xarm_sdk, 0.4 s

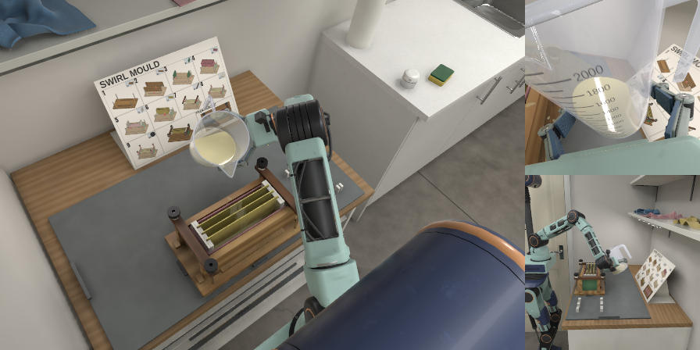R 613 -94 182, 42 83 -37, 83 -18 53, 128. Base. Camera -1 267 1052, 42 -39 -82, -60 -80 8
arm.set_servo_cartesian([612.9, -94.2, 181.9, 125.0, -49.5, 125.3])
arm.set_gripper_position(786)
base.move(0.0, 0.0, 0.0)

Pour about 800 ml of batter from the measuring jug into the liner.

arm.set_servo_cartesian([610.7, -83.1, 184.8, 115.3, -41.6, 136.8])
arm.set_gripper_position(736)
base.move(0.0, -0.1, 0.0)
